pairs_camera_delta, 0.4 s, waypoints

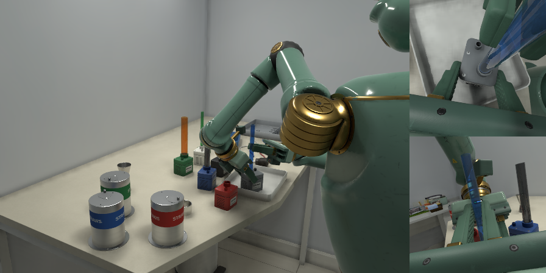R 155 35 1050, -86 -13 -49, -44 -27 86, 13. L 139 127 1074, 53 64 55, 54 25 -81, 49. Camera 480, 2 -96 -28

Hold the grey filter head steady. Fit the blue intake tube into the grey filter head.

R: position x=+0 y=+6 z=+1 rotation rx=+0.0 ry=-0.1 rz=+0.2 grip=-13 | L: position x=+0 y=+0 z=+0 rotation rx=+0.0 ry=+0.0 rz=-0.1 grip=-10
